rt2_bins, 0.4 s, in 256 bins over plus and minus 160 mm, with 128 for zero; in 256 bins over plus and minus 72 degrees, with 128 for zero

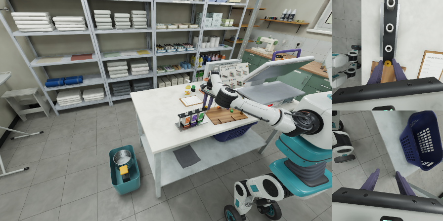R 258 -360 728, 36 7 -93, 86 -41 31, 60. L 517 381 986, 0 0 -100, 92 38 0, 34. Base. Camera -244 915 1610, 76 -21 -61, -25 -97 3

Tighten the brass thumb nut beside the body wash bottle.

0 128 128 128 128 128 128 136 128 128 128 128 128 129 213 128 128 128
